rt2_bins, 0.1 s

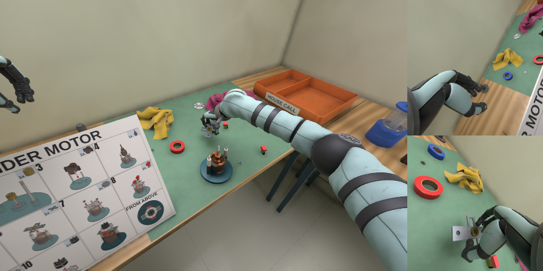R 691 -91 45, 1 0 -100, 83 55 1, 21, tips 13 16 91, 14 61 92, 5 38 54. L 483 308 327, 0 0 -100, -99 -12 0, 23, tips 13 -22 104, 20 -57 105, 5 -57 106. Base. Camera 176 -7 507, 72 -8 -69, -10 -99 2

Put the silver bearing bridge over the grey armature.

0 114 126 139 128 127 121 237 128 128 128 128 128 128 128 128 128 128 128 128 128 128 128 183 128 128 128 128 128 128 128 128 128 128 128 128
